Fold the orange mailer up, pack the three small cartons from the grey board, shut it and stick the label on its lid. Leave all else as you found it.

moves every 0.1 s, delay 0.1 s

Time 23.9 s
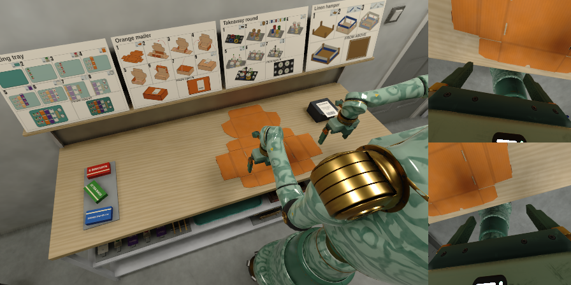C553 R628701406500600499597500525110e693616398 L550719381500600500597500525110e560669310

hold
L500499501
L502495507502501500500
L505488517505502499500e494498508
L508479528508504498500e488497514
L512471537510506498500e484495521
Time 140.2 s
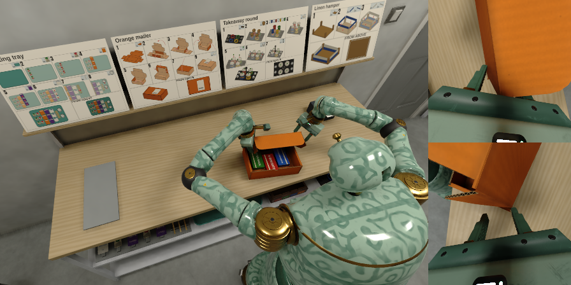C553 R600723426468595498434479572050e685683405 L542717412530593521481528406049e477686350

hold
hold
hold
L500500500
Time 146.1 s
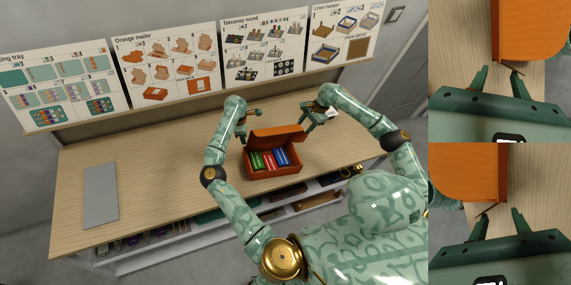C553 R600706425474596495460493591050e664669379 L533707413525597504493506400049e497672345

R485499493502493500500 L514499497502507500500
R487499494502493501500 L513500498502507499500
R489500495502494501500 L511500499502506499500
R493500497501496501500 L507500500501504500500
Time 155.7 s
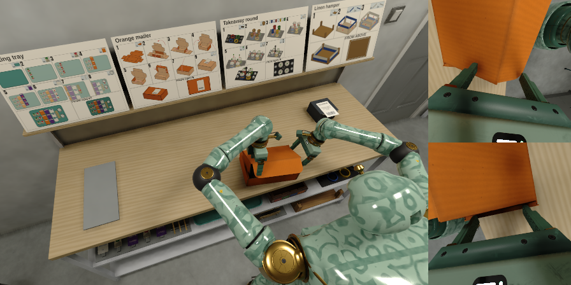C553 R595732404461592494487501599095e681684377 L542716382502599486513486402078e490666338

L499507507519500501491
L499506506519500501500
L500506506518500501492
L499506507518500502500
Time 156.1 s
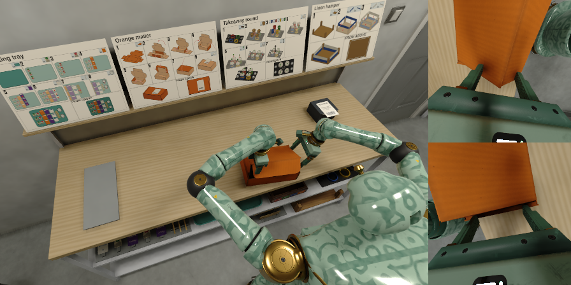C553 R595732404461592494487501599095e681684377 L542718385499599513513513402062e484670334

L499506507518500502492
L499507506518500501500
R500511499501500498500 L500508504517501501500
L500509502513500501500
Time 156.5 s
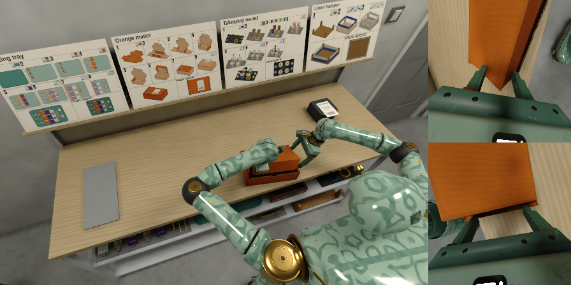C553 R595732404461592495487501599095e681684377 L542721386496593537513538408054e481675330

L500510501509500501500
L500510499
L500509498499500500500
L500509498492500499500
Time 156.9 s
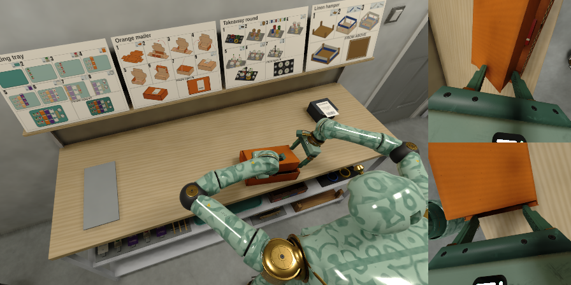C553 R595732404461592495488501599095e681684377 L542724386494588547512547413055e480678329

L500508498489500499500
L500505499491500499500
L499504500496500500497
hold
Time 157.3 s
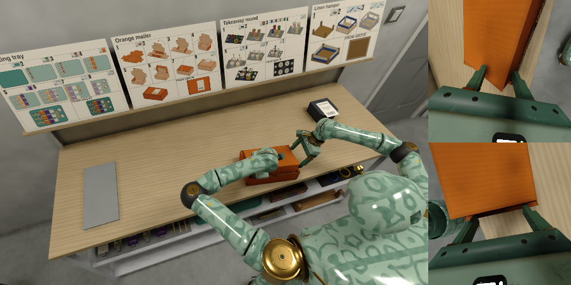C553 R595732404461592495488501599095e681684377 L542726384496593537513537408056e481677330

hold
hold
hold
L499505498491500500500
L498507496483499499503
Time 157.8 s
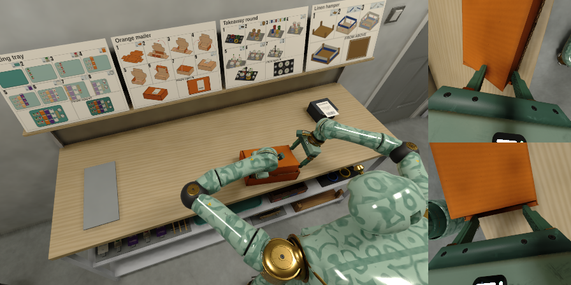C553 R595732404461592495488501599095e681684377 L542726384496593537513537408055e481677331

R500511500 L498507495478499498500
L499507496477500498500
L500507497476500498500
L500506499478500498500
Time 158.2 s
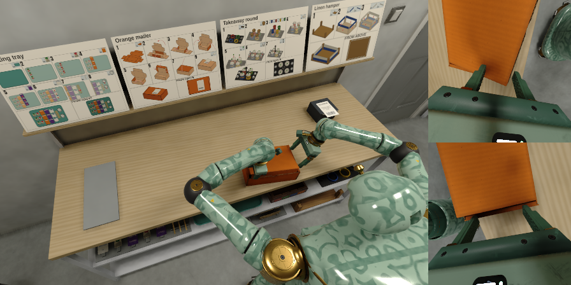C553 R595732404461592495488501599095e681684377 L542729382499600507514507401058e485674335

L500507500483500498500
L500507501488500498500
L500505501493500499500
R500510500 L500502501
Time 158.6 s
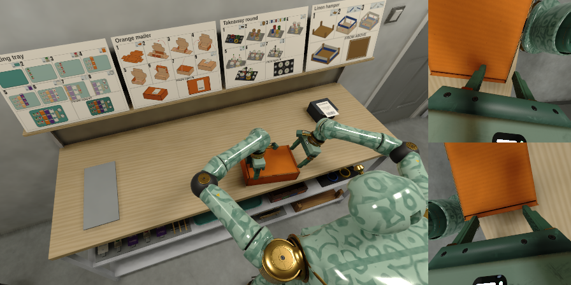C553 R595732404461592495488501599095e681684377 L542731382503599485514485402057e489674339

R500503500 L500495501
R500495500 L500486501
R499483500 L500476500
R501472498501500499469 L498471500501500499462
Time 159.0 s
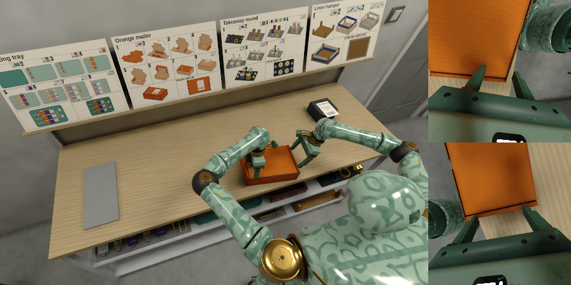C553 R595730404462592495488501599095e680682377 L542727383503599484514484402058e490671339

R513474491505500493500 L491472502505499494500
R525481485509501487500 L484475505510499489500
R531484482511501484500 L479477506512499485500
R532484482511501483500 L480478507512499485500
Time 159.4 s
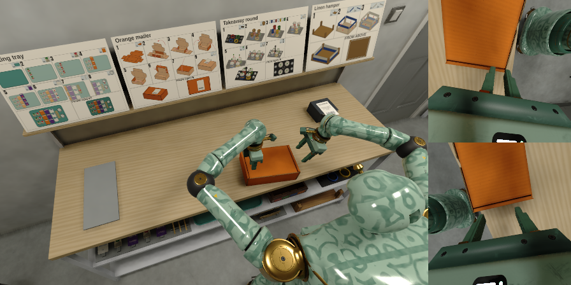C553 R601720400473596504488493599064e685671376 L537716384514599494514492401020e481670331

R533484482511502482500 L487486505507499491500
R531485483510502483500
R521491489506501489500
R509497496 L501501499500500500500
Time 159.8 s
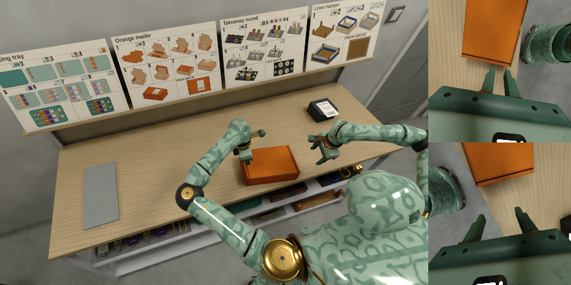C553 R614714393495598520487479597064e688660373 L533711385524597503514499401020e478671326

R502500499
hold
hold
hold
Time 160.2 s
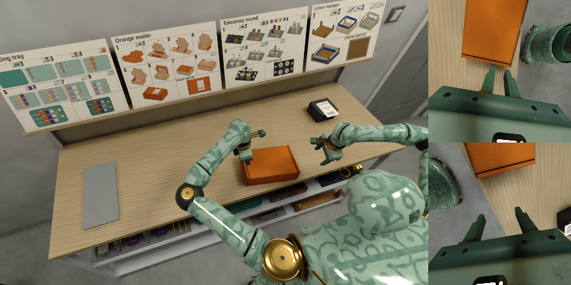C553 R615714393497598520487480597064e688660373 L533711385524597503514500401020e478671326

hold
R499500499
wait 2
R500500500
hold
R508499510503499501500 L502499510503500499480
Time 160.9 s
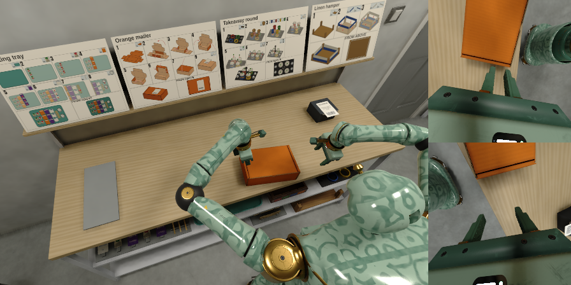C553 R615714393497598520486480597064e688660373 L533711385524597503514500401020e478671326

R522497528508498502500 L505498527509500497500
R533495543511497502500 L507498541513500495500
R537494548513497502500 L508497545514500495500
R537495548513497502500 L506497536512500496500
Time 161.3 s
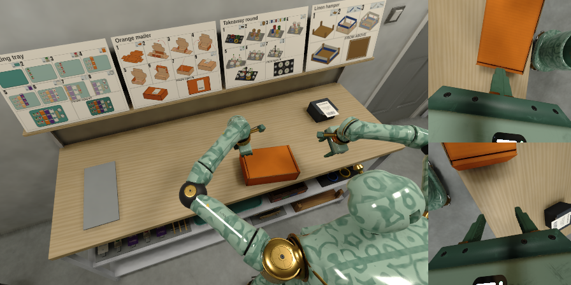C553 R626712409493594533484466593064e698665369 L535711400529594517514514402000e481675331

R537495547513497503500 L503498518
R536496547514497503500
R536498547514497503500e519515486
R536501548514497503500e516514487
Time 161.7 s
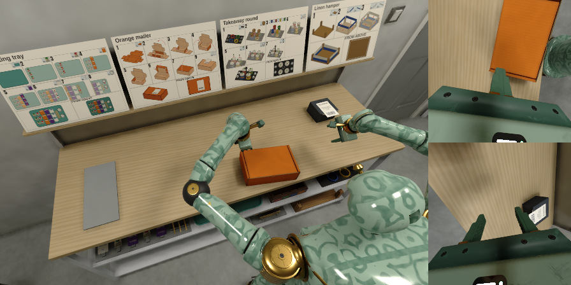C553 R640711429487586549482449584064e707672364 L535710405530593523515519403000e482676332

R536503548514497502500
R537505547514497502500
R536505547514497503500
R536505547514497503500
